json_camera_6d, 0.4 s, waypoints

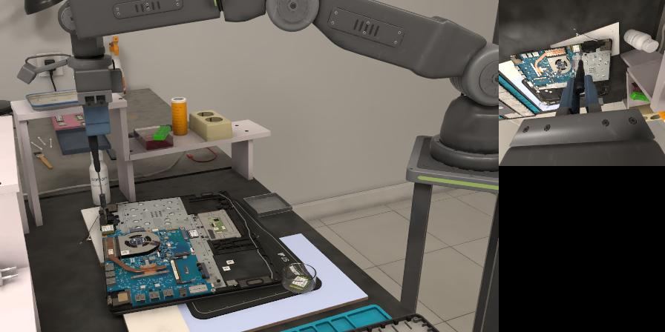R -257 -68 905, 1 93 36, -31 -34 89, 13. Camera 477, 0 -93 -36
{"arm": {"position": [-0.257, -0.068, 0.905], "rotation": [-0.949, 0.123, -0.289, -0.314, -0.340, 0.886], "gripper": 0.013}}

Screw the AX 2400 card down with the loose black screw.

{"arm": {"position": [-0.258, -0.073, 0.906], "rotation": [-0.607, 0.283, -0.743, -0.795, -0.223, 0.564], "gripper": 0.007}}
